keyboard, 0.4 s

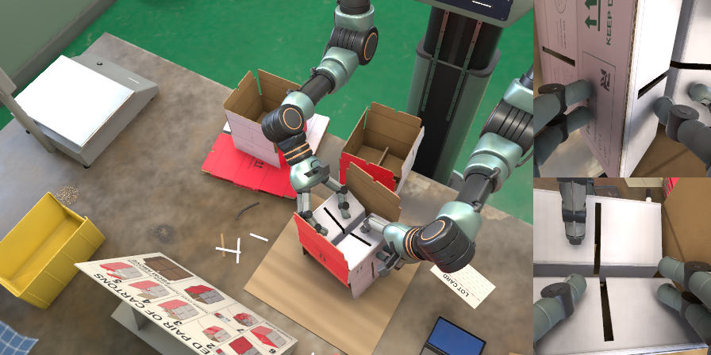R 30 963 459, 40 57 -72, -76 -24 -61, 56, tips 0 -37 146, 12 36 147, -12 36 146. L 119 987 417, -39 83 41, -57 -56 59, 48, tips 0 33 146, 12 -32 147, -12 -32 146. Base. Camera 1151, -10 85 51, 99 12 0

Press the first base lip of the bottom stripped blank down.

R> a1 r1 L> r1 x1
